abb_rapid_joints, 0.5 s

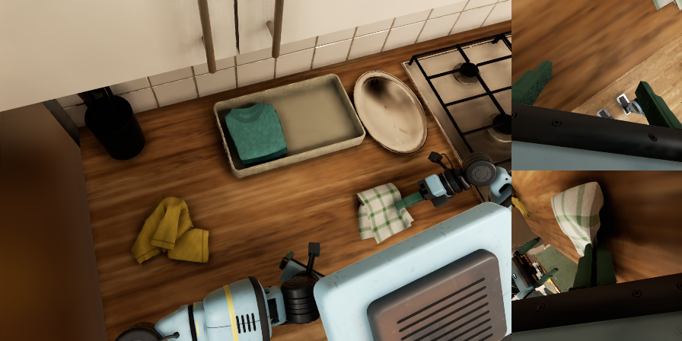R joints 93 63 -60 106 122 -67 34, 488 -206 937, 0 78 -62, -1 -62 -78, 3. L joints 136 46 -95 142 -103 66 -124, 394 86 965, 36 -37 -85, -72 -70 0, 110. Torso joints 362. Base. Camera 253 279 1944, 40 -13 -91, -29 -96 1
T_ROB_R: MoveAbsJ [92.8,63.3,-59.8,106.1,121.7,-66.7,33.6], vmax, fine, tool0;
T_ROB_R: g_MoveTo 3.0;
T_ROB_L: MoveAbsJ [136.3,46.2,-94.8,141.9,-103.3,66.0,-124.4], vmax, fine, tool0;
T_ROB_L: g_MoveTo 110.0;
Set_torso [362.0];
Set_base [0.0,0.0,0.0];

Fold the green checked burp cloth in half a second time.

T_ROB_R: MoveAbsJ [102.6,56.3,-61.5,108.9,113.7,-71.6,49.4], vmax, fine, tool0;
T_ROB_R: g_MoveTo 4.4;
Set_base [-0.1,-0.1,0.0];
